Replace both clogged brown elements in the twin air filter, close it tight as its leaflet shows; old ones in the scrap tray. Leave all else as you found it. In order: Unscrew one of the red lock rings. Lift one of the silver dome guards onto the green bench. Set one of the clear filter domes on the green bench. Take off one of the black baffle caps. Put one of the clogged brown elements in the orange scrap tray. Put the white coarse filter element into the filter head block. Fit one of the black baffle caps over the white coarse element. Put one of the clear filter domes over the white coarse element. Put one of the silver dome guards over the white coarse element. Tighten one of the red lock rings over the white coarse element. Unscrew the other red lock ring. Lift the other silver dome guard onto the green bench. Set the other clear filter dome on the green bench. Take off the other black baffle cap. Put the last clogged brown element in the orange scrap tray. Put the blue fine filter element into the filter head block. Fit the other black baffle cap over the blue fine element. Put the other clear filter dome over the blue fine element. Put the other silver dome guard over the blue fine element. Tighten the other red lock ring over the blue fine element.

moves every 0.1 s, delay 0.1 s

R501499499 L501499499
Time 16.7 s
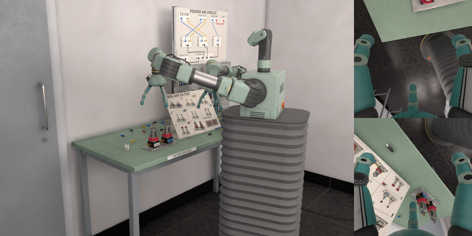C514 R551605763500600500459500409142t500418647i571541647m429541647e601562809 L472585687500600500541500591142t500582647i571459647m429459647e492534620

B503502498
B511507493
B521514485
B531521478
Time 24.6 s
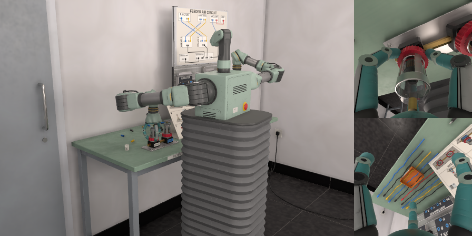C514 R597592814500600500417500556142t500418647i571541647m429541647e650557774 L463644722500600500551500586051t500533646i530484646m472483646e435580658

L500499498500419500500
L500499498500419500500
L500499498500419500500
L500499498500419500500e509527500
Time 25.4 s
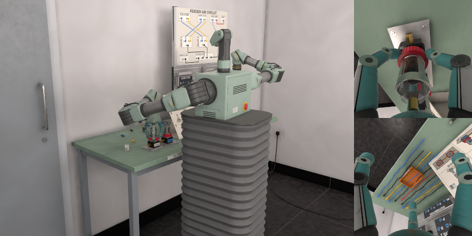C514 R597592814500600500417500556142t500418647i571541647m429541647e650557774 L463644722500600500406500533051t500533646i529483646m471483646e439596657

L501499498500426500500e503504503
L501499498500427500500e500498502
L501499498500427500500e500497503
L500499498500437500500
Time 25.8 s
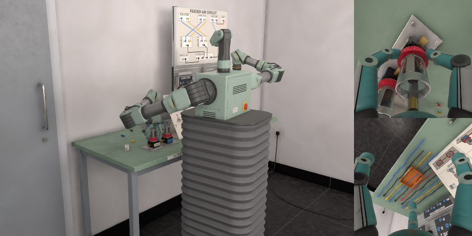C514 R597592814500600500417500556142t500418647i571541647m429541647e650557774 L463644722500600500412500453051t500533646i529483646m471483646e440599657

L500499498500458500500
hold
hold
hold
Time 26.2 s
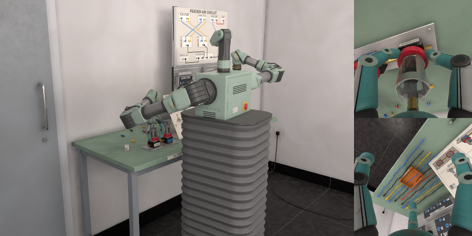C514 R597592814500600500417500556142t500418647i571541647m429541647e650557774 L463644722500600500449500414051t500533645i529483646m471483646e441599657

hold
L501499498500500500500t500480492i473515487m527517487
Lt500492498i489506497m511507497
Lt500501500i501500500m500500501
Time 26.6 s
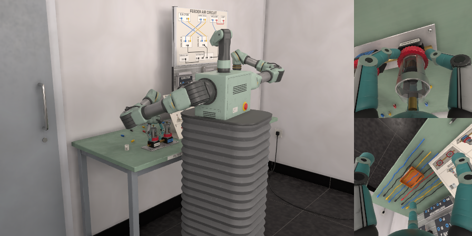C514 R597592814500600500417500556142t500418647i571541647m429541647e650557774 L463644722500600500451500413052t500533645i529483646m470483646e441600657

Lt500502500i502499500m499499500
Lt500503500i502499500m498499500
Lt500503500i502499500m498499499
L500499499t500502500i502499500
hold
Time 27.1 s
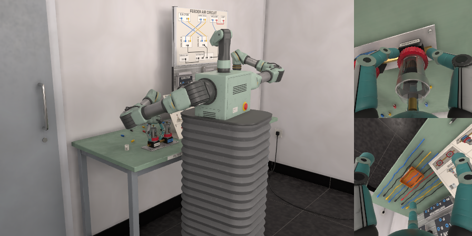C514 R597592814500600500417500556142t500418647i571541647m429541647e650557774 L463644722500600500451500413059t500538646i532481646m467481646e441600657

L500498499500503500500
L500498499500523500500t500501500i501499500e492479502
L500498499500547500500t500502501i502499501m499499501e485460501
L500499499500566500500
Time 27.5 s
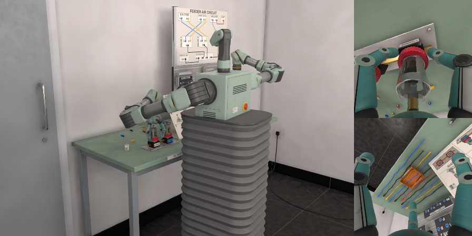C514 R597592814500600500417500556142t500418647i571541647m429541647e650557774 L463644722500600500441500419061t500538646i533480646m467481646e440598657

L500499498500575500500m499499501
L501499498500579499500t500501500i501500500m499500500
L500498498500580500500
L500498499500580500500
